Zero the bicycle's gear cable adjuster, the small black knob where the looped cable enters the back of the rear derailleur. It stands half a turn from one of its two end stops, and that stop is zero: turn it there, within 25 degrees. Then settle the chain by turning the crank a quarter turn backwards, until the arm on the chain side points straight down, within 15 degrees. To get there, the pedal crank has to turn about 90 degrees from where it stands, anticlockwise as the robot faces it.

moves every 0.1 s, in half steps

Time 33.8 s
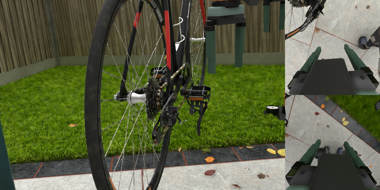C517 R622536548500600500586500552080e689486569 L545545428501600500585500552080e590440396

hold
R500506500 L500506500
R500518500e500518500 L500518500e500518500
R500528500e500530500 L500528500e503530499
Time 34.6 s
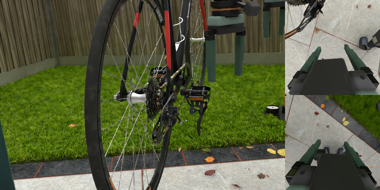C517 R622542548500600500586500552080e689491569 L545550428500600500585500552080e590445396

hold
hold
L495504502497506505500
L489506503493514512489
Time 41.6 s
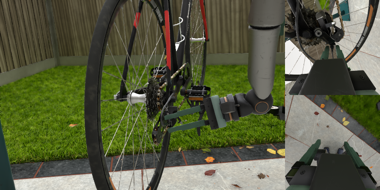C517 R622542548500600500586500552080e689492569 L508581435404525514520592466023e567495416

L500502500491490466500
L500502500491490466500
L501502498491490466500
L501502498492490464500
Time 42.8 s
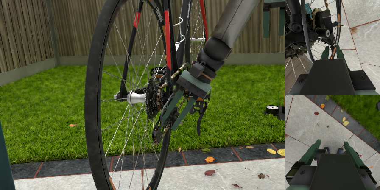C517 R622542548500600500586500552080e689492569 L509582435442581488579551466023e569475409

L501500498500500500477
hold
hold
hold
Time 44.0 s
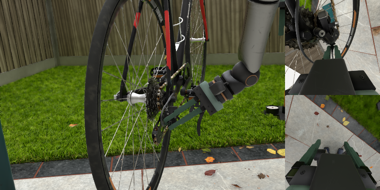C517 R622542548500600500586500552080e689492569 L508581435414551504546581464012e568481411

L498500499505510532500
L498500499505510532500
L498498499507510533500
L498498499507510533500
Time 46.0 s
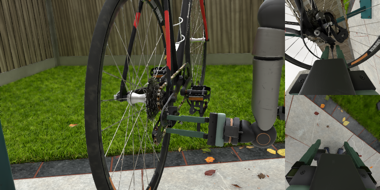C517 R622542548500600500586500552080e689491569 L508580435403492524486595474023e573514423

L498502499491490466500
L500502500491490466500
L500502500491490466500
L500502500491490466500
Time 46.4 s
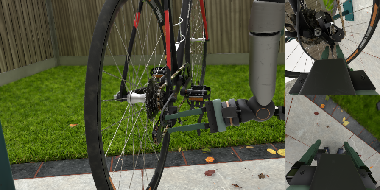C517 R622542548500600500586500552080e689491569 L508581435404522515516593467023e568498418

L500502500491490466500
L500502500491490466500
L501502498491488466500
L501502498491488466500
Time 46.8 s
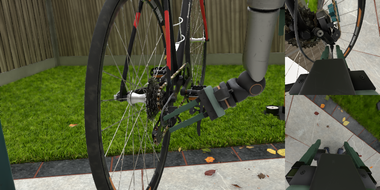C517 R622542548500600500586500552080e689491569 L508581435412547505542583464023e567486413

L501502498492490464500
L501502498492490464500
L501502498491490466500
L500502500491490466500
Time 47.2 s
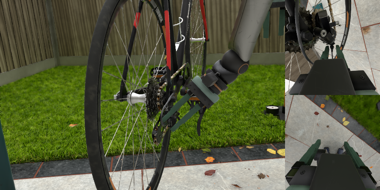C517 R622542548500600500586500552080e689491569 L509582434427569495565567464023e569477410

L501500498491488466500
L503502499492490468500
L503502499495494479500
hold
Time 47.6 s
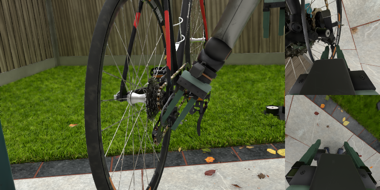C517 R622542548500600500586500552080e689491569 L509582435442580488578552466023e569475409

hold
L500500500500500500477
hold
hold
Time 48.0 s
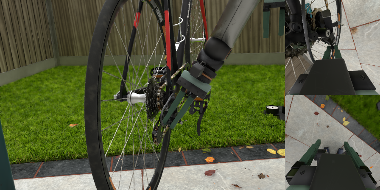C517 R622542548500600500586500552080e689491569 L509582435442581488579552466012e569475409

hold
L501500498499500502500
L499500497501504514500
L499500497505508528500
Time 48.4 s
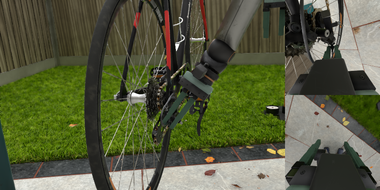C517 R622542548500600500586500552080e689491569 L509582435436576491573558465012e569475409

L499500497507510533500
L499500497507510533500
L498500499507510533500
L498500499507510533500
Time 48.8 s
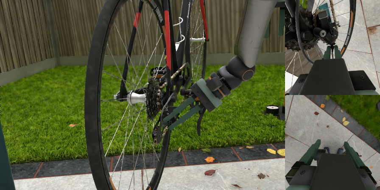C517 R622542548500600500586500552080e689491569 L508581435418557501552577464012e568479411

L498500499507510533500
L499500497507510533500
L498500499507510533500
L499500497507510533500
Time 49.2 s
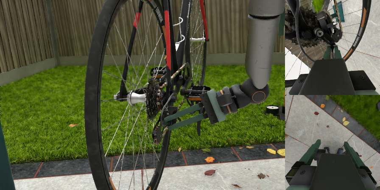C517 R622542548500600500586500552080e689491569 L508581435406533512528590466012e567489414

L499500497507510533500
L499498497506510535500
L499498497507510533500e510566528
L499498497507508533500
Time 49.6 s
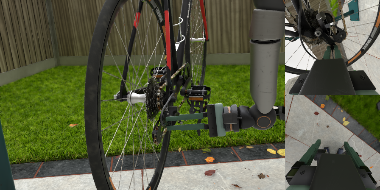C517 R622542548500600500586500552080e689491569 L508580435403507521500596470012e569503420

L499498497509508534500
L499498497508508532500
L501500498505506521500
hold
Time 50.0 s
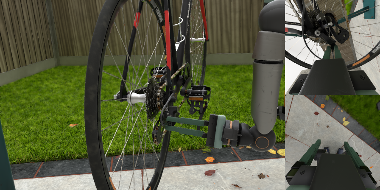C517 R622542548500600500586500552080e689491569 L508580436404488527481595475012e574516424

hold
hold
L502502496500498500511
hold
hold
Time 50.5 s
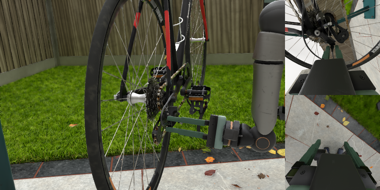C517 R622542548500600500586500552080e689492569 L508580435404488526481595475022e574517424

hold
L505498498498498495500
L515496497496494482500
L525494496495490472500
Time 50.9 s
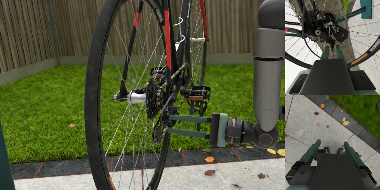C517 R622542548500600500586500552080e689491569 L510580435403494524487596473023e572512423

L532494495493490467500
L533494498498488467507
L532494504506486469500
L531496510513486468500
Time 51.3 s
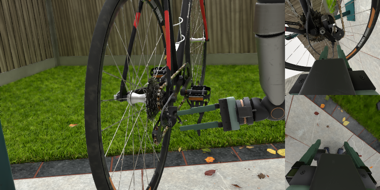C517 R622542548500600500586500552080e689491569 L517579434403518515514595473030e568497417

L529494514518484471500
L527496517522482476505
L523496520523482478500
L520494522526482478500
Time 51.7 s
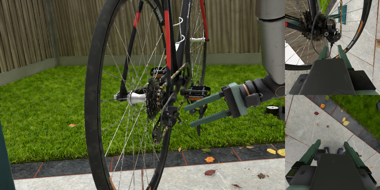C517 R622542548500600500586500552080e689491569 L523577438407535506535593491035e567489414

L519494524526482478500
L520494527525480479506
L520492527525480479500
L519490531525480479500
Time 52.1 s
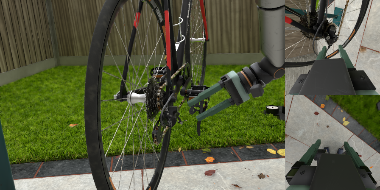C517 R622542548500600500586500552080e689491569 L527576444413549501549586515041e568483412

L519490536525480479500
L517490536523480478507
L517490536523480478500
L516488541525480479500
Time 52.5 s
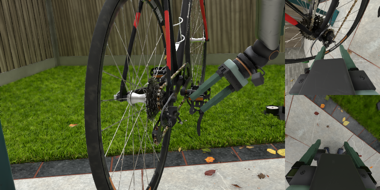C517 R622542548500600500586500552080e689491569 L531573452422563498557573538048e568479411

L516488545524480481500
L514488549524480481508
L515490552525480479500
L515490552525480479500
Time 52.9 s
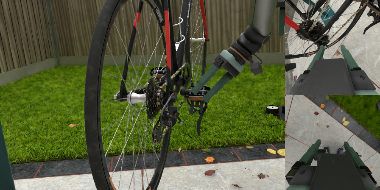C517 R622542548500600500586500552080e689491569 L535571462432573500559555559056e568478411

L517490557525480479500
L515492560523480478508
L514494562523480478500
L515496565525478479500
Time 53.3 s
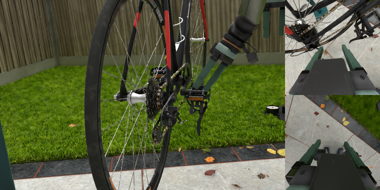C517 R622542548500600500586500552080e689491569 L538569475444583504555533577064e567480413

L516498566524478481500
L518500567524480481509
L518504567525480479500
L520508568525480479507
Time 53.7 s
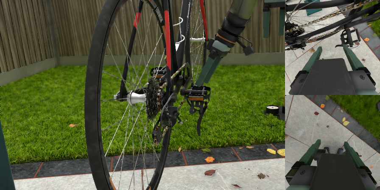C517 R622542548500600500586500552080e689491569 L542569490456589512545510589073e564485419

L520512568523482478500
L518512562522484480500e492516527
L516512550519486483500e494512524
L511508534513490489500e496506511
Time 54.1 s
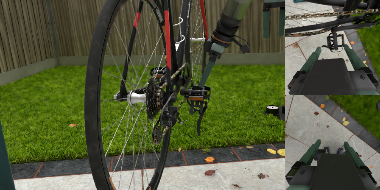C517 R622542548500600500586500552080e689492569 L546572503467592522533489594080e563489425

L506504515
hold
hold
hold
hold
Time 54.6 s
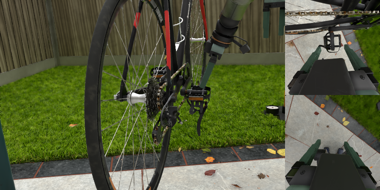C517 R622542548500600500586500552080e689492569 L546572505468592524531486594080e562489425

L494516503
L489532508
L488538509
L488536509
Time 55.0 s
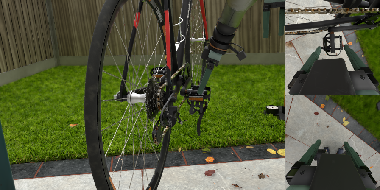C517 R622542548500600500586500552080e689492569 L544578507468592523531487594080e562492428

L488532509
L489530508
L492524507
L495516504
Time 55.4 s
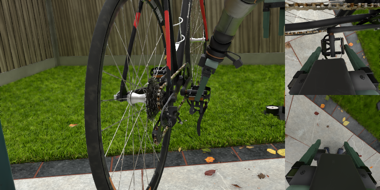C517 R622542548500600500586500552080e689492569 L542585509468592524531487594080e562495431

L496508503
hold
hold
L500498500500500500494
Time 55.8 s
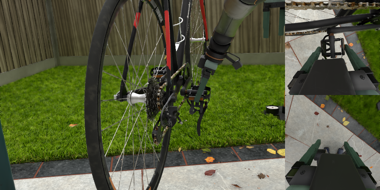C517 R622542548500600500586500552080e689492569 L542586509468592524531487594079e562496432

hold
L500500500500500500494
hold
L499504497
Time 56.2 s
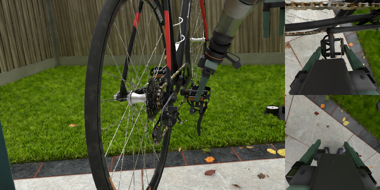C517 R622542548500600500586500552080e689492569 L542585509468592524531486594074e562496432

L500516500500500500494
L500532500
L502552505503500499500
L505566512
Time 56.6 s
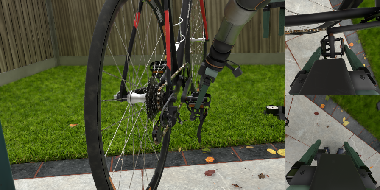C517 R622542548500600500586500552080e689492569 L542594510469592525531485594073e563499434

L507570520
L509566525501500498500
L510562533503500499500e514540546
L511560538503500499500
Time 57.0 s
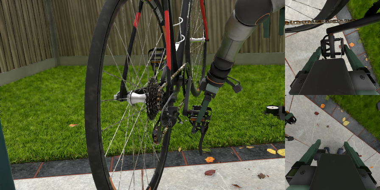C517 R622542548500600500586500552080e689491569 L544609516469591526531484594073e565509442

L515556544503500499500
L515548547
L515542552503500499500
L518538555
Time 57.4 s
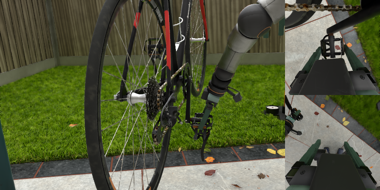C517 R622542548500600500586500552080e689491569 L548620527470591528531482593073e571518454

L519532561503498499500
L520526563503498499500
L521520566503498499500
L520512563503498499500
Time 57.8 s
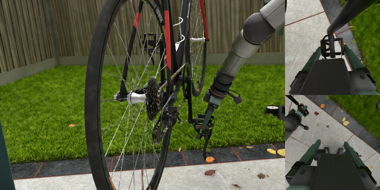C517 R622542548500600500586500552080e689491569 L553626541470591529531481593073e579525468

L516506554
L509502537503498499500
L502498517
L498498504
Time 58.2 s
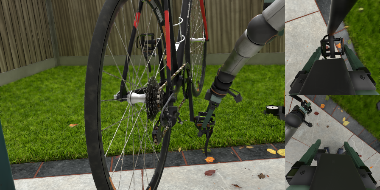C517 R622542548500600500586500552080e689491569 L555626548471591530531479593073e584526476

hold
hold
hold
hold
L497498501500498500510
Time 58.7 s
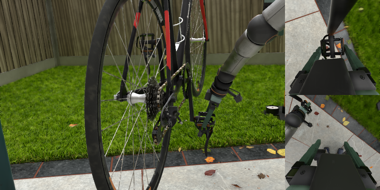C517 R622542548500600500586500552080e689491569 L555626548471591530531479593073e584526476

hold
hold
hold
L503496495
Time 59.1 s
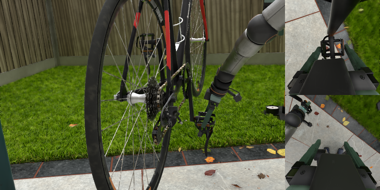C517 R622542548500600500586500552080e689491569 L554626548471591530530479593080e584526477

L507484492e479488484
L508472489e468482476
L513462489
L515456485
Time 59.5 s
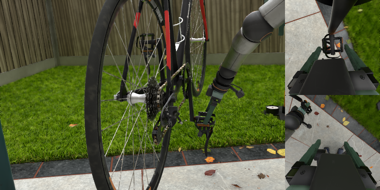C517 R622542548500600500586500552080e689492569 L557621546470591530530479593080e579523471

L519454483
L525452479
L533448477
L535450478
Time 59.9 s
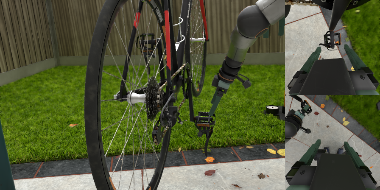C517 R622542548500600500586500552080e689491569 L562609542470591530530479593080e572519463

L531458481
L523472487
L510488494
hold
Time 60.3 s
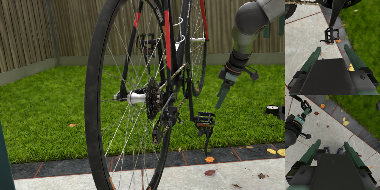C517 R622542548500600500586500552080e689491569 L567603539470591530530479593080e570517458

hold
L502500501
hold
hold
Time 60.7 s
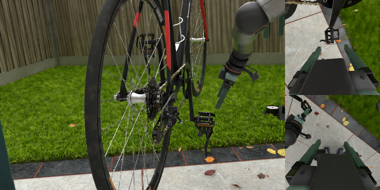C517 R622542548500600500586500552080e689491569 L567603539471591530530479593080e570517458

hold
hold
hold
hold
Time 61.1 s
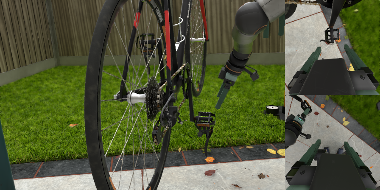C517 R622542548500600500586500552080e689491569 L567603539471591530530479593080e570517458

done
